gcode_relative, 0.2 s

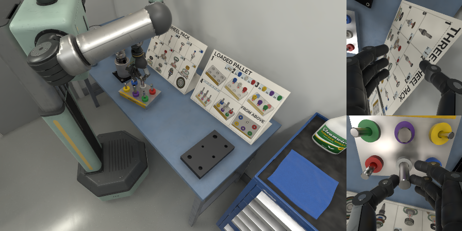R 330 78 912, 0 0 -100, -78 63 0, 14, tips 0 -16 145, 23 25 146, 0 15 144, -23 25 146. L 475 311 1125, -1 -1 -100, 63 78 -1, 50, tips 0 34 145, 23 -33 146, 0 -33 146, -23 -33 147. Base. Camera 328 -810 1667, 13 61 -78, 98 -20 0

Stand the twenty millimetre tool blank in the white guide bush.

T1 G91 G1 X0.0 Y0.0 Z0.0 A0.0 B0.0 C0.0 S39.2
T1 M100 (thumb) 0.0 -18.6 2.0
T1 M100 (middle) 0.0 14.3 3.0
T2 G91 G1 X0.0 Y0.0 Z0.0 A0.0 B0.0 C0.0 S49.4
